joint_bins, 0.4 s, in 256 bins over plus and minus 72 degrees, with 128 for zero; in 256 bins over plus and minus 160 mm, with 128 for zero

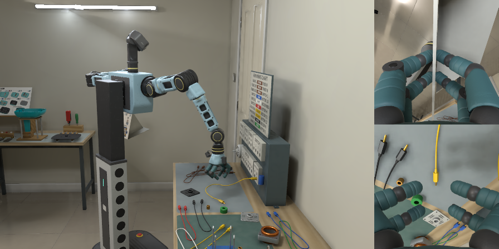R joints 11 108 -82 86 -47 26 136, 153 -659 111, -1 -7 -100, 100 -1 0, 31, tips 19 -24 110, 19 24 110, -19 23 109, -19 -23 109. L joints 93 111 -84 113 -87 113 2, 247 518 360, -25 0 -97, 97 0 -25, 0, tips 19 4 129, 19 -9 129, -19 -9 130, -19 3 130. Torso joints 842. Base. Camera -911 -1789 713, 60 78 -21, 79 -61 1

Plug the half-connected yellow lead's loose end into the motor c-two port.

126 111 128 112 130 125 125 72 128 128 128 128 128 128 128 128 128 128 128 128 128 128 128 128 128 128 128 0 128 128 128 128 128 128 128 128 128 128 128 128 128 128 128 128
